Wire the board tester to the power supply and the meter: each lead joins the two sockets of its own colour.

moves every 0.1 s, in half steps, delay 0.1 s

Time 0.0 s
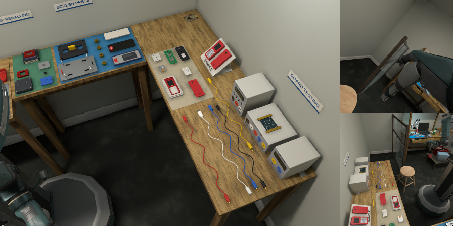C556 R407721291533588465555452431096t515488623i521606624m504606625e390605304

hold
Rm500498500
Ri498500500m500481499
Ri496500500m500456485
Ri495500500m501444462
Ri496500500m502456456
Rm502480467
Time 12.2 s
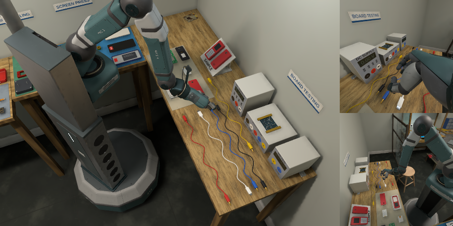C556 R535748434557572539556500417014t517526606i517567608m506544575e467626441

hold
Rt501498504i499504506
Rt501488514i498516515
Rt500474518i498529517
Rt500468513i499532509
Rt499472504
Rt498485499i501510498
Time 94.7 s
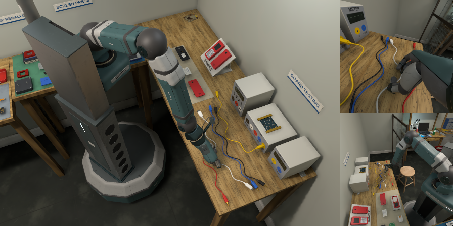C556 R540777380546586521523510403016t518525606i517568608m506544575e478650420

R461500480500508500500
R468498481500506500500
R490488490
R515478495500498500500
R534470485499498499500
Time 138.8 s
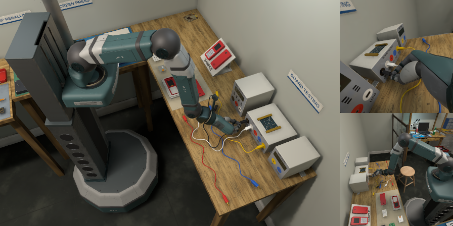C556 R567767417573553544545512411000t513541624i517552625m507544566e489654424

R514498500
R516498501i504480491m500501498
R517500502
R517498502
R518496504
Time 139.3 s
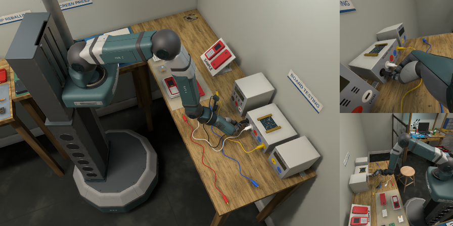C556 R568767416573553544545512411000t511544623i517548624m507545563e489655424

R520496505
R520496508
R520496508
R521496507
hold
hold
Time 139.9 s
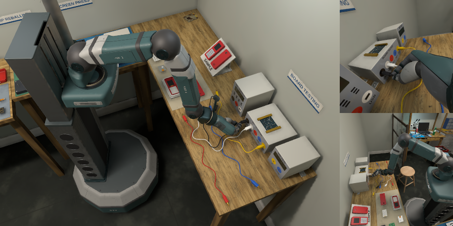C556 R568767416573553544545512411000t509544623i517547624m507545563e489655424

R513496507t509526487i505475486
R504496504t511532482i507470481
R499496501i507469480
R494496503500500500500
R493496502t510517491i505479488m500500502
Rt508499500i501498497m500500505
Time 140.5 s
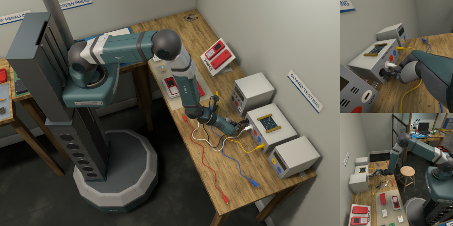C556 R568767416573553544544512411000t508550620i517547624m507545563e489655424

Rt507485504i498512501m500498508
R494496503501500499500t508483504i498514501m500499509
Rt509483504i498513502m499499508
R500498500500500500500t507487502i499506501
Rt501497501m500500502
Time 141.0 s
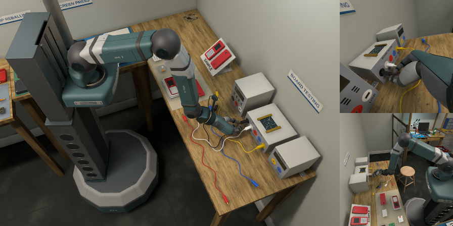C556 R567767416573552543544512411005t516532624i516560625m506543574e489654424

Rt499502500
R501498501t498504500
R500496503
Rt499501500
R500498500
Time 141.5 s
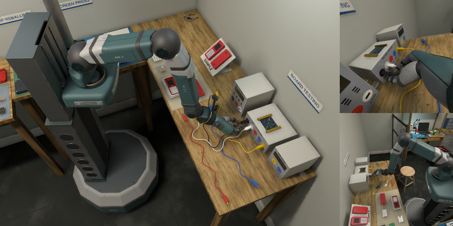C556 R567766416573553544544512411005t516533625i516561625m507543575e489654424

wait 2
R500498500
R500496500t500505500i500497501
hold
Ri501495500
Rt500509497i501491497m500500498
